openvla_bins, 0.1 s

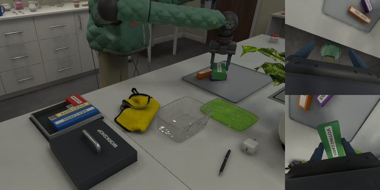R 363 -132 1110, 0 87 49, 97 12 -22, 57. L 382 -483 1387, 0 87 50, -68 36 -64, 110. Base. Camera 573, 0 -87 -50

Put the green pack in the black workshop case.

110 130 123 128 132 131 110 128 128 128 128 128 128 255 128 128 128
